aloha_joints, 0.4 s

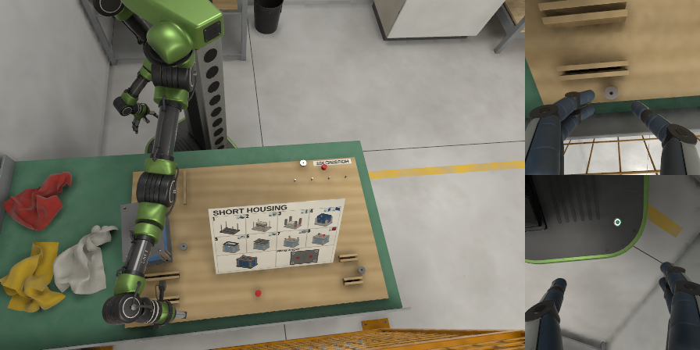R joints 1 -28 83 0 -95 -1, 129 -221 428, 0 0 -100, 100 0 0, 126, tips 0 -75 146, 12 74 147, -12 74 147. L joints 44 65 37 -41 -101 -96, 536 755 914, 0 0 -100, -72 70 0, 50, tips 0 34 145, 12 -33 146, -12 -33 147. Torso joints 483. Base. Camera 389 927 2075, -31 -27 -91, -76 65 7
[0.764, 1.138, 0.651, -0.713, -1.755, -1.683, 0.40, 0.000, 0.034, 0.145, 0.012, -0.033, 0.146, -0.012, -0.033, 0.147, 0.012, -0.488, 1.457, -0.007, -1.665, -0.011, 1.00, 0.000, -0.075, 0.146, 0.012, 0.074, 0.147, -0.012, 0.074, 0.147, 0.483, 0.000, 0.000, 0.000]

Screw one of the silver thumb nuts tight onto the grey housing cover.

[0.763, 1.111, 0.603, -0.705, -1.700, -1.634, 0.26, 0.000, 0.026, 0.145, 0.012, -0.024, 0.146, -0.012, -0.023, 0.147, 0.012, -0.487, 1.456, -0.007, -1.665, -0.011, 1.00, 0.000, -0.075, 0.146, 0.012, 0.074, 0.147, -0.012, 0.074, 0.147, 0.483, 0.000, 0.000, 0.000]
